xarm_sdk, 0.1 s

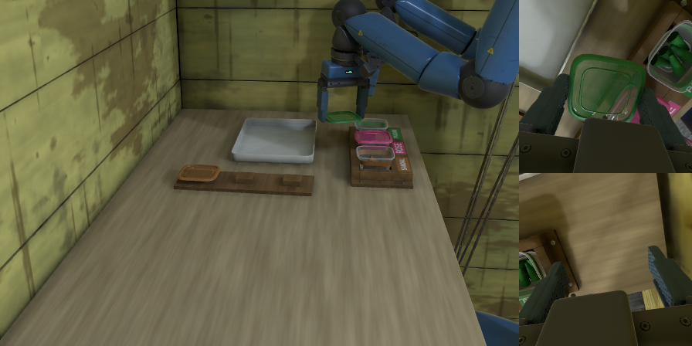R 353 -264 106, 17 -3 -99, -9 -100 1, 94. L 425 -39 96, 3 -9 -100, -94 -35 0, 82. Base. Camera 444 1363 520, 11 -92 -38, -99 -12 -1
right.set_servo_cartesian([353.3, -263.8, 106.3, 179.3, -9.9, -5.0])
right.set_gripper_position(850)
left.set_servo_cartesian([424.5, -39.3, 95.9, 179.9, -5.7, -69.2])
left.set_gripper_position(737)
base.move(0.0, 0.0, 0.0)

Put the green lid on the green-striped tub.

right.set_servo_cartesian([353.4, -263.5, 106.4, 179.3, -9.9, -5.0])
left.set_servo_cartesian([400.1, -64.6, 97.7, 179.7, -6.2, -78.2])
left.set_gripper_position(719)
base.move(0.1, -0.1, 0.0)
